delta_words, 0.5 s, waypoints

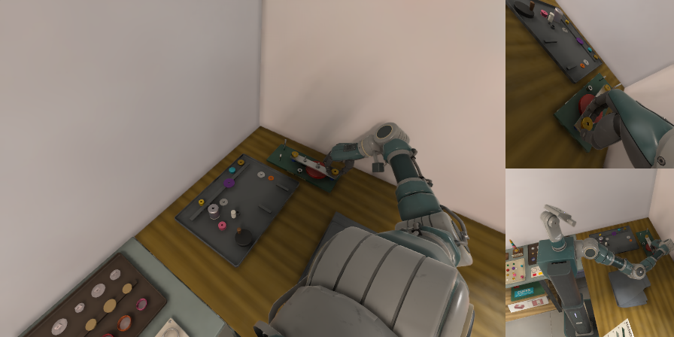R 297 624 544, 1 100 9, -93 -3 37, 19, tips 14 27 124, 23 61 125, 6 61 125, -10 43 56, -22 42 51. Base. Head -46 48. Camera 682, 0 75 67, 100 0 0

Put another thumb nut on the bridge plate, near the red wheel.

R right 1 down 1 away 2 tipnear 4 cw 29 tipleft 2 close 15t502515496i499495499m501494498r500500500l501500500 B500500500
